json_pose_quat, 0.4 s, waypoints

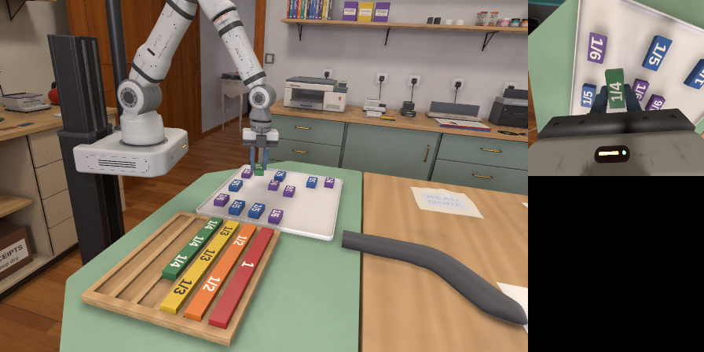R 484 -105 929, -1 1 -100, 99 16 -1, 29. Base. Camera 547 -1098 1295, -4 93 -37, 100 6 6
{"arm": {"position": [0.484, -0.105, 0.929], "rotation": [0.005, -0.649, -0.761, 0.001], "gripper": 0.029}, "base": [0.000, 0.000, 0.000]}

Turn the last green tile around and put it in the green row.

{"arm": {"position": [0.461, -0.201, 0.930], "rotation": [0.004, -0.448, -0.894, 0.002], "gripper": 0.019}}
